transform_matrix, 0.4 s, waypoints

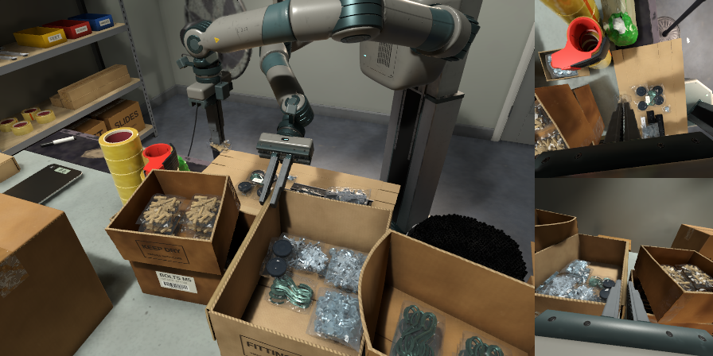R 686 433 206, 58 69 -42, 77 -64 0, 14. L 734 173 242, 0 0 -100, -73 -68 0, 4. Camera 876 1017 714, -25 -77 -59, -94 34 -5
right matrix: 0.272 0.767 0.582 0.686 0.326 -0.642 0.694 0.433 0.906 0.001 -0.424 0.206; gripper: 0.014
left matrix: 0.681 -0.732 -0.003 0.734 -0.732 -0.681 0.002 0.173 -0.003 0.001 -1.000 0.242; gripper: 0.004

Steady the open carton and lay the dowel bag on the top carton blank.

right matrix: 0.272 0.767 0.582 0.687 0.327 -0.642 0.693 0.432 0.905 0.001 -0.426 0.205; gripper: 0.011
left matrix: 0.703 -0.711 0.000 0.694 -0.711 -0.703 0.000 0.052 0.000 0.000 -1.000 0.111; gripper: 0.007
